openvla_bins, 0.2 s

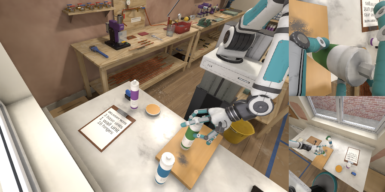R 224 143 640, -70 46 55, 8 -72 69, 48, tips 0 -34 146, 90 -29 145, 21 25 146, -8 29 143, -100 -32 140. Camera 708, 7 -74 -67

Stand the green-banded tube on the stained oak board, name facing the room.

128 128 128 128 128 128 117 128 121 128 137 125 122 131 133 128 119 133 130 124 126 125
